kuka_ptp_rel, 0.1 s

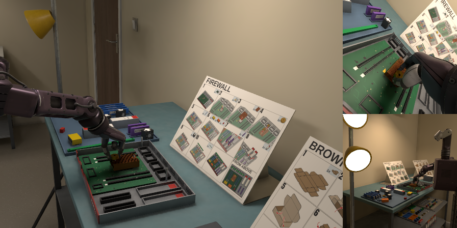R joints 79 120 -100 125 61 -39 37, 279 -465 59, -2 1 -100, 95 -30 -2, 9, tips 13 26 104, 13 58 106, 5 37 53, -8 36 47, -19 35 43. Torso joints 648. Base. Camera -355 -1190 554, 74 58 -34, 63 -78 4

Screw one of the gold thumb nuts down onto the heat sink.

PTP_REL {A1 0.18, A2 0.00, A3 -0.14, A4 0.52, A5 -1.40, A6 -0.75, A7 1.72}
GRIP(0.0)
